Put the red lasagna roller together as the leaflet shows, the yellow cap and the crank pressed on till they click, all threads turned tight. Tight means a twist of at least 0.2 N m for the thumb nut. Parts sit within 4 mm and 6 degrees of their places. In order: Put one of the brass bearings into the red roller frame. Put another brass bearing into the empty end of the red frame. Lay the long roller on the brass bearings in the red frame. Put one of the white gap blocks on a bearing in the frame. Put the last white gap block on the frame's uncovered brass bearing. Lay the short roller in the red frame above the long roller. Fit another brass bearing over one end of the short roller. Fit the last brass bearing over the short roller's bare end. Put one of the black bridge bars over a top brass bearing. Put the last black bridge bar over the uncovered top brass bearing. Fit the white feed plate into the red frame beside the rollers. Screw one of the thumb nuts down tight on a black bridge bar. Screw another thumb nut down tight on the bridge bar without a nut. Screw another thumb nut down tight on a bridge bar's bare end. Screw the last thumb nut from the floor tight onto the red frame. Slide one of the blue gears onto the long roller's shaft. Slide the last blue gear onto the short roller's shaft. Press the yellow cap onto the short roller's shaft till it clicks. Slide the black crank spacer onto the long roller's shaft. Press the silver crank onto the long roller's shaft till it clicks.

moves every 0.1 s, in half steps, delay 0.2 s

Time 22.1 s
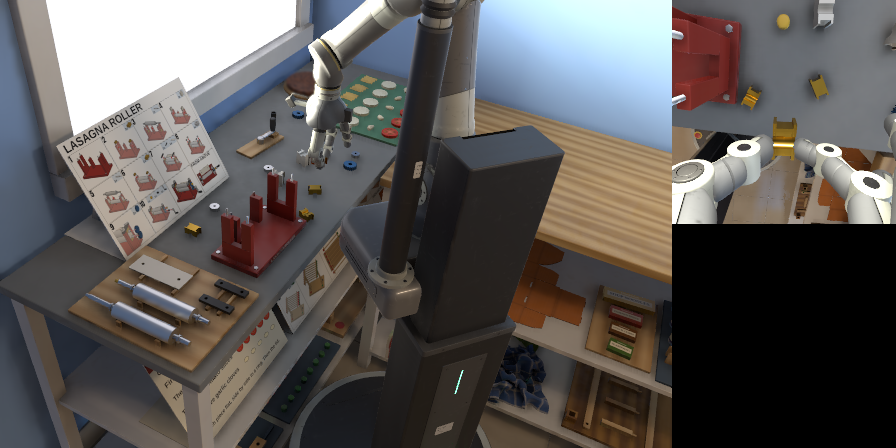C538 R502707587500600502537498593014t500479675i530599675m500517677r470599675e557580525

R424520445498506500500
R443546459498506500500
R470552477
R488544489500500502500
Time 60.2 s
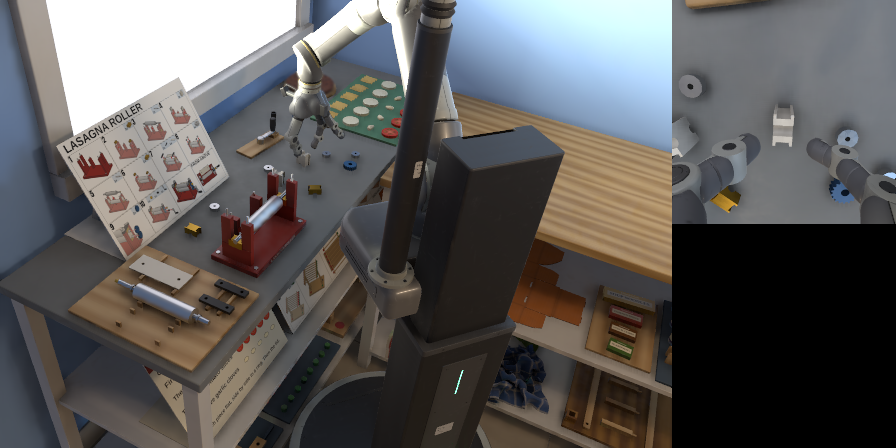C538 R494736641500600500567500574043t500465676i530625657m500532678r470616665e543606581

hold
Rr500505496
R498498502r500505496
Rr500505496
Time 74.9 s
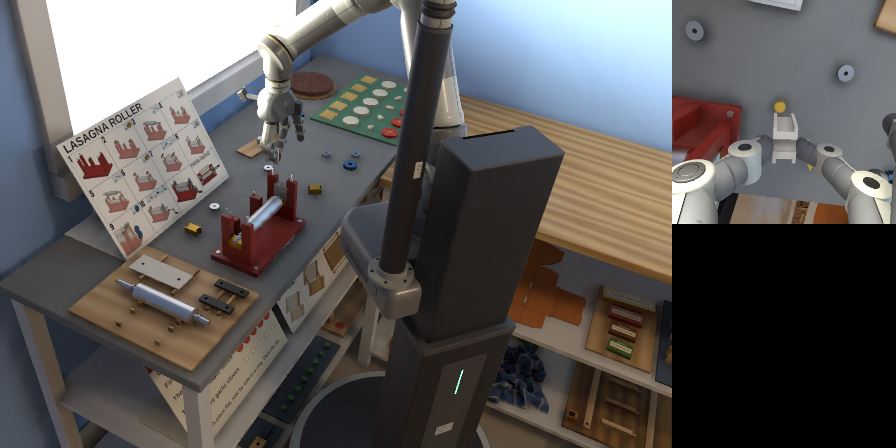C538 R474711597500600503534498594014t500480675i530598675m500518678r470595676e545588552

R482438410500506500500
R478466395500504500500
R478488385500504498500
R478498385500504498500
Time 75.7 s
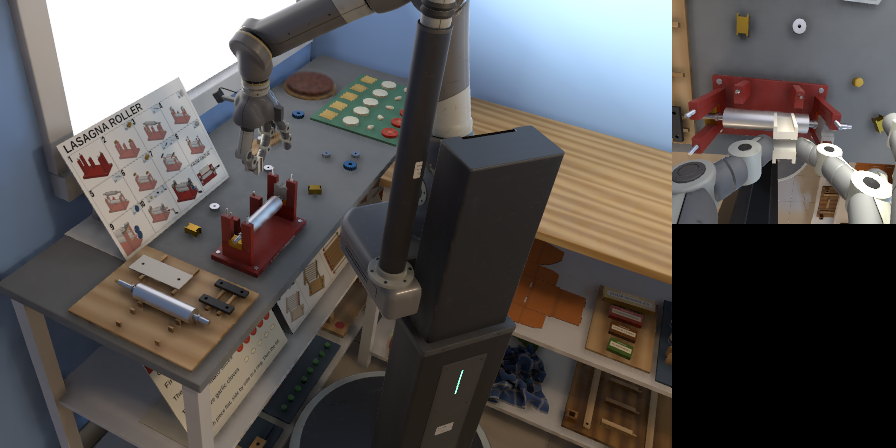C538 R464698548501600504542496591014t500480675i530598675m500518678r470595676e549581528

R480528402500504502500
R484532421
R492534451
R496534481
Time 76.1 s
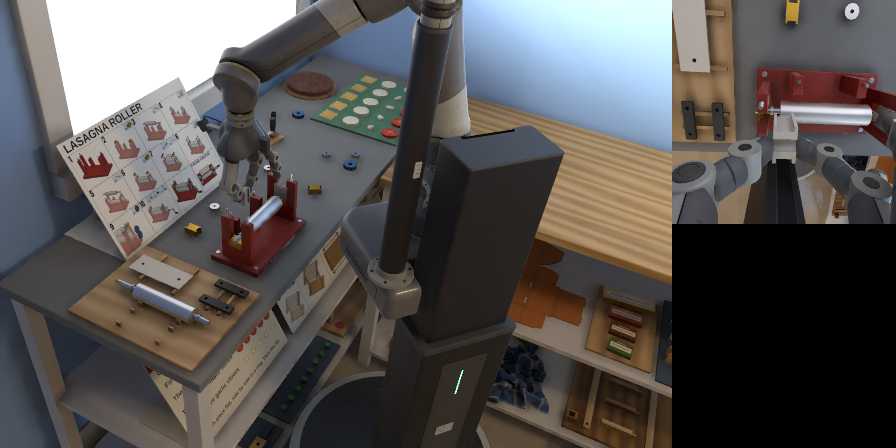C538 R461703530501600505544495590014t500480675i530598675m500518678r470595676e544582528

R499522496
hold
R502498500500502500500
hold
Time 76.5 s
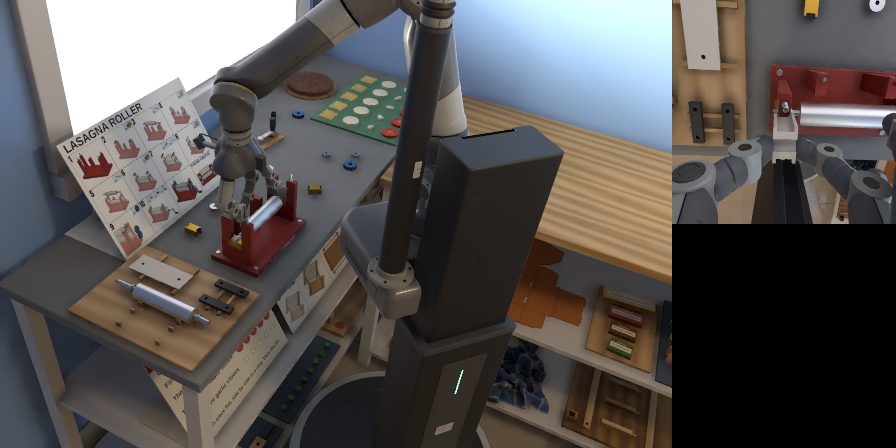C538 R460708527500600504544496590014t500480675i530598675m500518678r470595676e541583530

hold
R500502500
R502504500
R502504502
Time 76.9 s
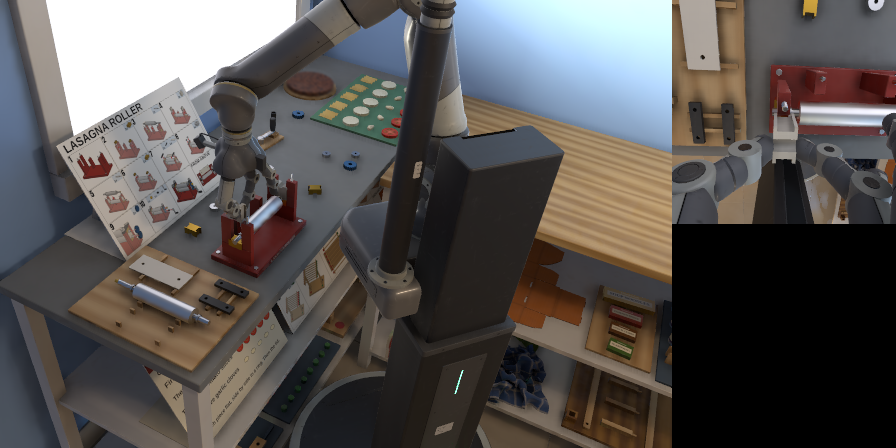C538 R460708527501600504544496589014t500480675i530598675m500518678r470595676e541583530

R500504502
R500506500
R500508500
R500506500
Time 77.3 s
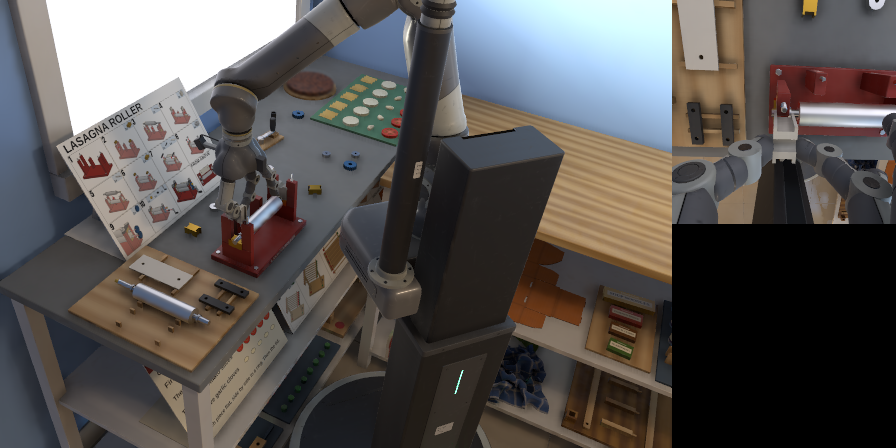C538 R460710527501600504544496589014t500480675i530598675m500518678r470595676e541583530

R500504500
hold
hold
hold
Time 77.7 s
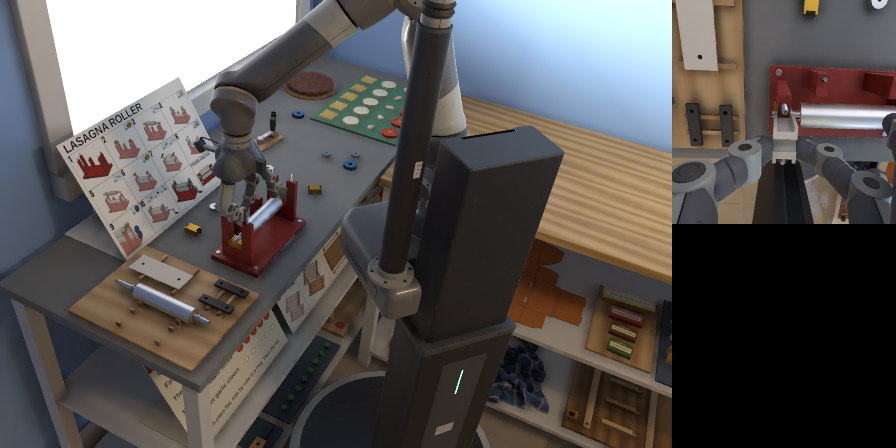C538 R460711527501600504544496590014t500480675i530598675m500518678r470595676e540584531

R500516500e488506516
R500534498
R498546498
R498548498
R500540498
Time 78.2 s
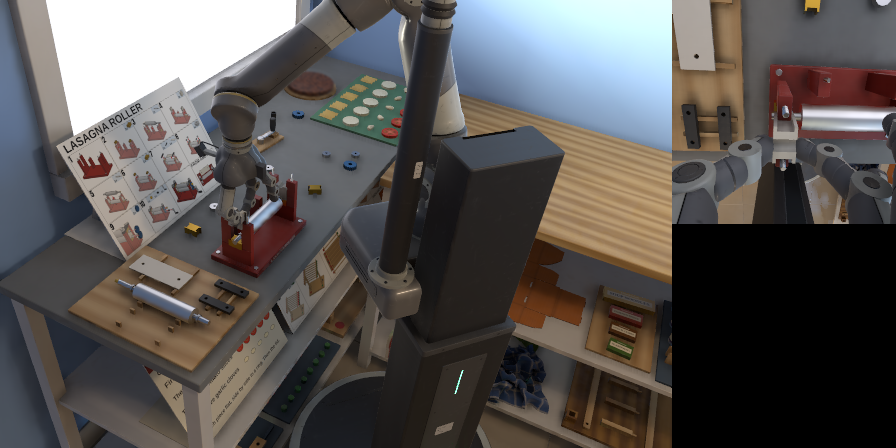C538 R460717527501600504544496589014t500480675i530598675m500518678r470595676e536586535

R500528498
R500514498t500521491m500464481
hold
hold
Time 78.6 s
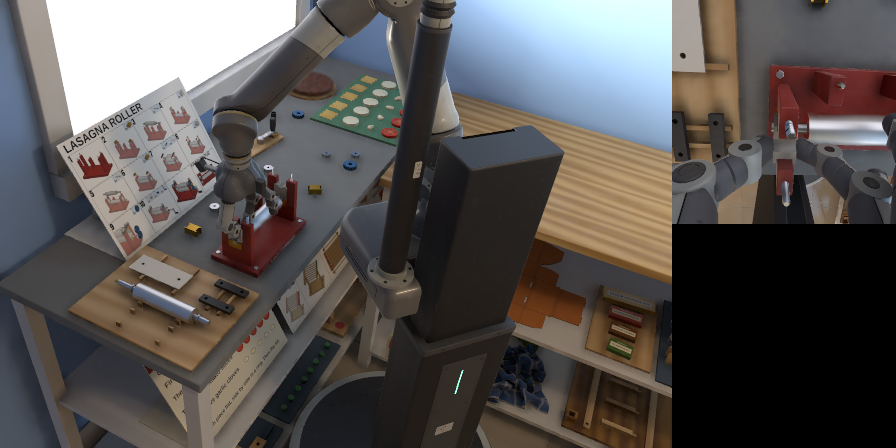C538 R460724527501600504544496589014t500480675i530598675m500518678r470595676e531588537

Rt500516494m500472487
Rt500506498m500490497
Rt500499500m500501500
Rt500498500m500502500
Rt500496500m500502500
Rt500496500m500503500
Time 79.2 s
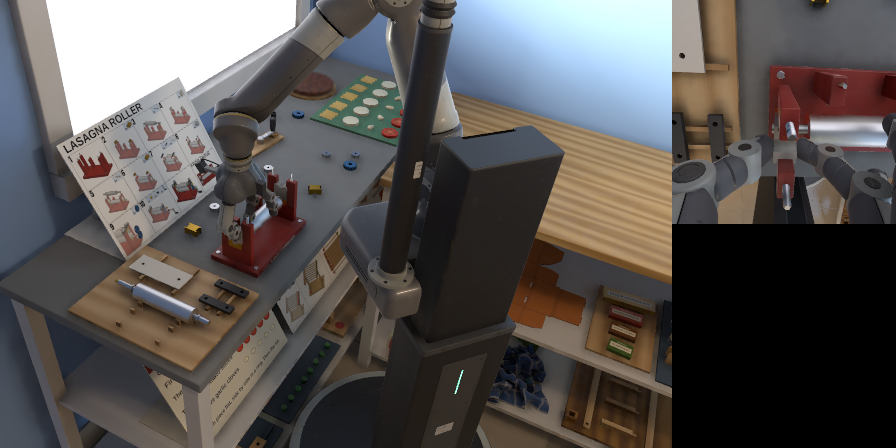C538 R460724527501600504544496589018t500479675i530598675m500521678r470595676e531588537

Rt500488500i500513492m500512499r500514493
Ri500516490r500520489
Ri500516490m500508500r500522486
R500500502i500515489m500505501r500516489
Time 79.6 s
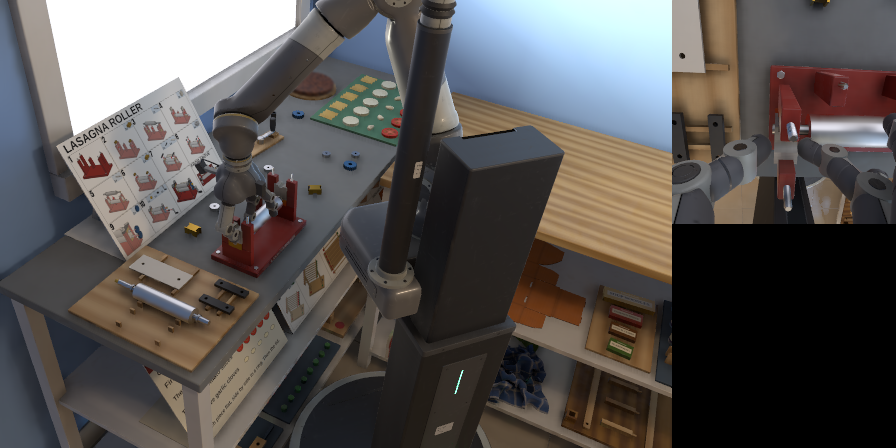C538 R460724527501600504544496590031t500472675i530604672m500527678r470602673e531588537

Ri500511491m500504501r500511492
Rr500506495
Ri500505496
Rm500503501r500503498
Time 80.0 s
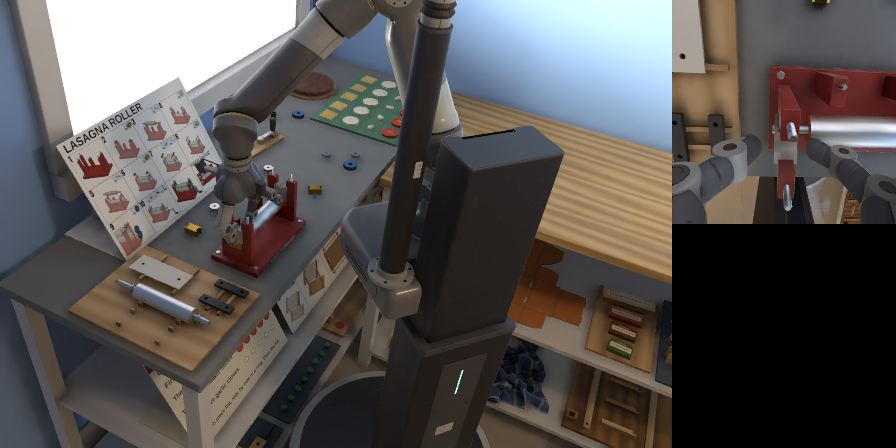C538 R460724527501600505544496590042t500466675i530621661m500531677r470623659e531588537

R502498500r500504496
R502480500r500502498
R500460500r500501499
R500438500m500499500
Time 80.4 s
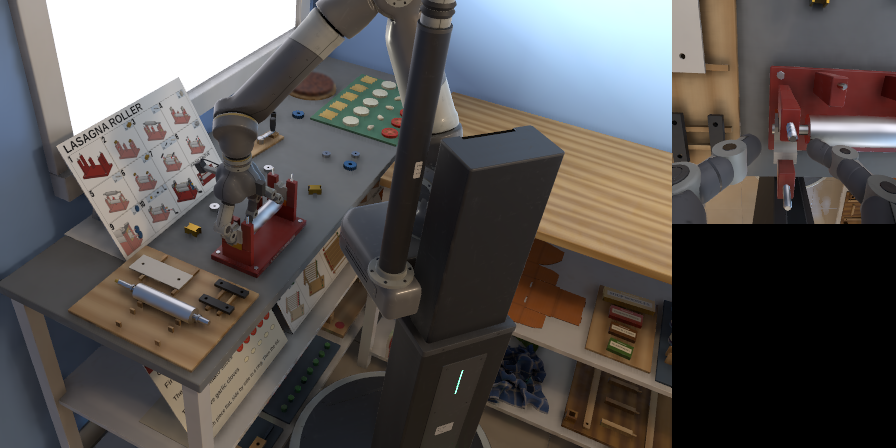C538 R460723527501600504544496590044t500466675i530624657m500533678r470624657e533587536

R500426498500496498500
R493434492498486498500m500498500
R485450484498472498500
R477474475498450498500
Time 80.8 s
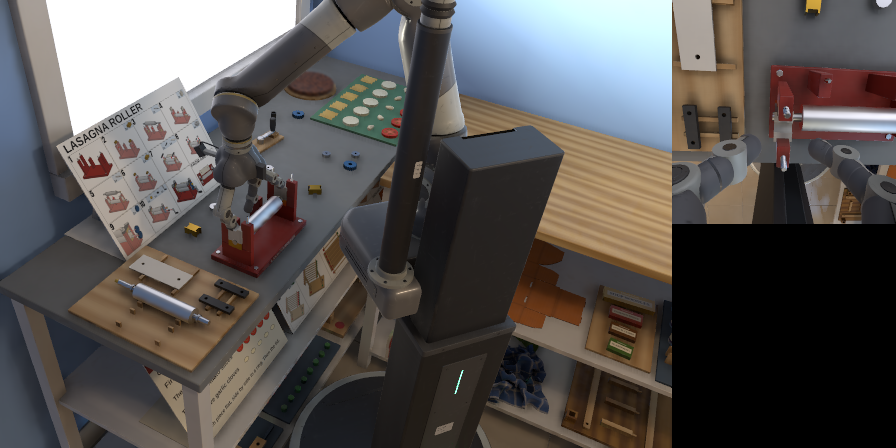C538 R460709526500600505542496591043t500466675i530625657m500533678r470624657e541583530

R467492462498428498500
R462500457499416496500
R459502454499412496500e453522539
R459504452497410497500
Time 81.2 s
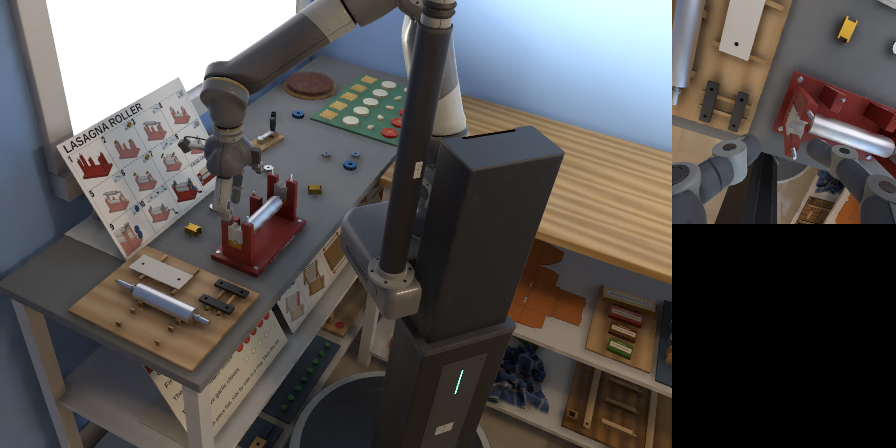C538 R454704520500600504499496600042t500466675i530625657m500532678r470624657e536585533

R462508457497410497500
R464520458498410498500
R466534460498410500500
R467540462498410500500
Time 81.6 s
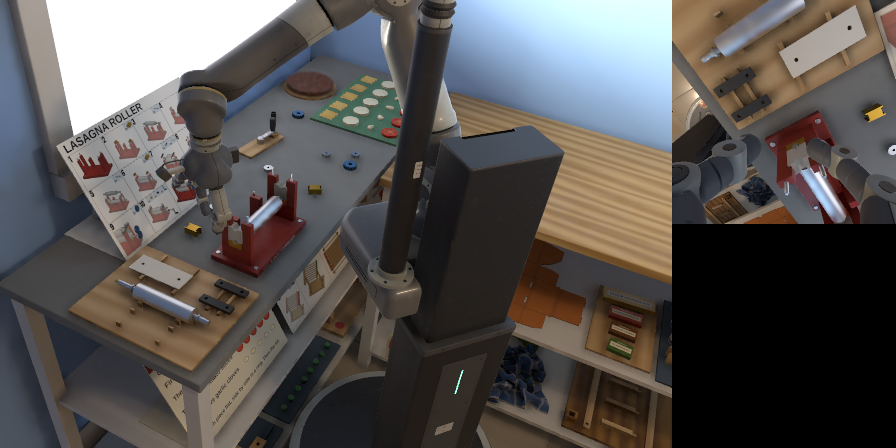C538 R445706510501600503434498575042t500466675i530625657m500532678r470625657e524592541

R469540463498412500500e441542526
R469540463498412502500e444544525
R469540465498410500500e445546519
R467540464498410500500e445548511
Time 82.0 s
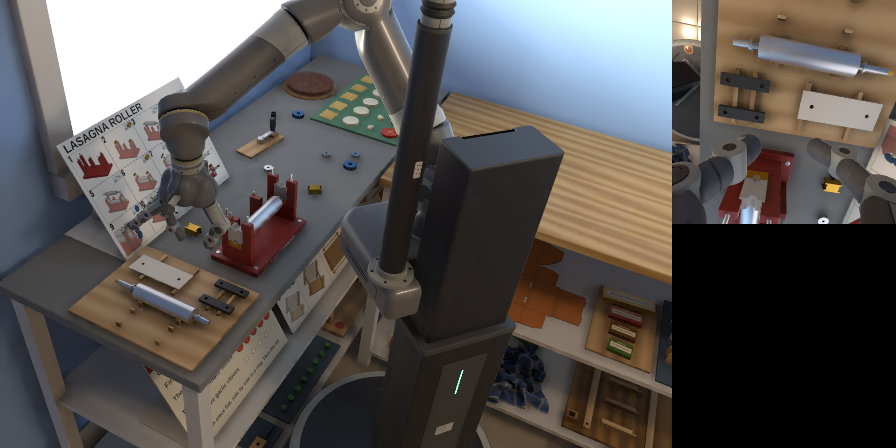C538 R438714501500600502401500515042t500466675i530625657m500532678r470625657e511601547

R467540462498410500500e448548505
R469540463500412500500e451548502
R471538465500416502500e453548498
R475534472498426502500
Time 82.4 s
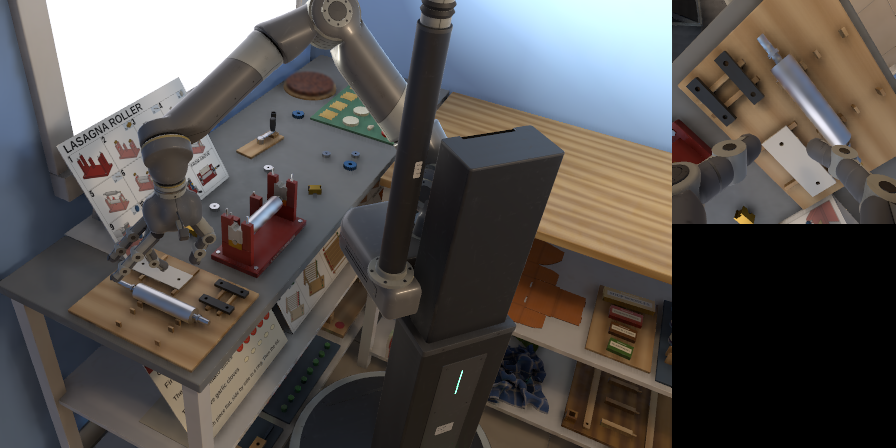C538 R430725492501600501420501440042t500466675i530625657m500532678r470625657e498612548

R480530477498440500500
R489530485500464500500
R493530492500486502500
R498518498500496502500
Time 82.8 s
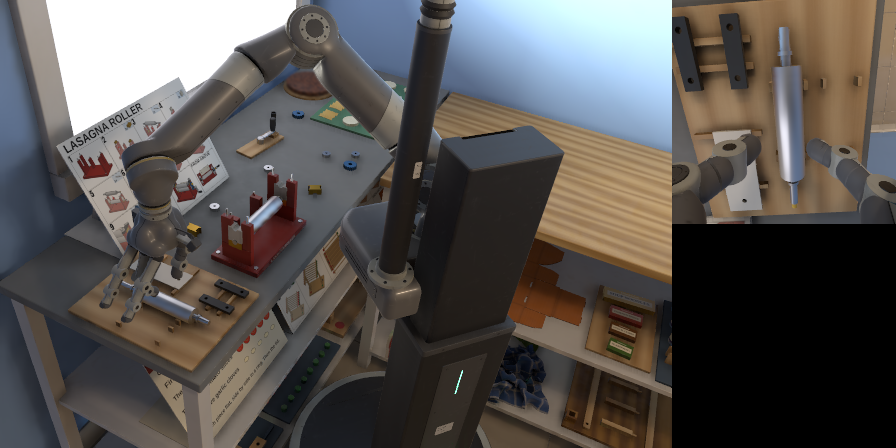C538 R425732486501600500454501411042t500466675i530625657m500532678r470625657e491621547

R500506500
hold
hold
R502510500
